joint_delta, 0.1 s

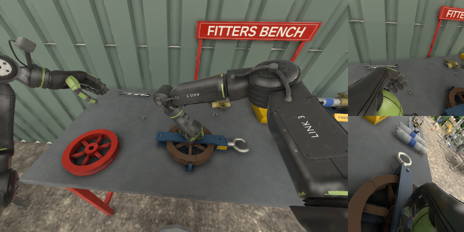R joints 105 12 -117 84 -69 106 3, 442 -120 55, -1 1 -100, -48 -88 0, 5, tips 18 32 106, 18 61 108, 6 45 63, -10 42 57, -21 41 51. L joints 58 39 -13 92 81 -91 34, 535 212 242, -13 -66 -74, -98 19 0, 58, tips 15 -10 124, 21 -83 125, 4 -83 125, -12 -84 122, -27 -86 109. Torso joints 380. Base. Head -7 42. Camera 107 -8 496, 74 -9 -67, -12 -99 0

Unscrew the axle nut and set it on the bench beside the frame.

R536511483619380456342495t501509495i502489494m500500500r500502499l500500499 L501499499500499500500499t500500500i500500500m500500500r500500500 B500500500
